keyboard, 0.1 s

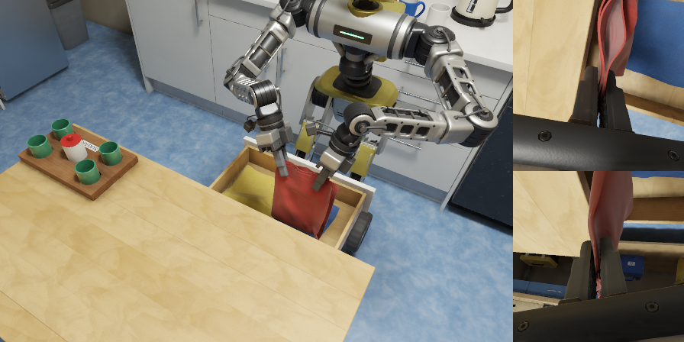R 82 755 722, 29 83 -48, 50 30 82, 6. L 165 754 673, -34 93 -13, 49 29 82, 4. Base. Camera 1691, 1 72 69, 100 -1 0

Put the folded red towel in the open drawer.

R> a1 f11 s3 k1 L> a2 f12 s2 k1 j1 x4
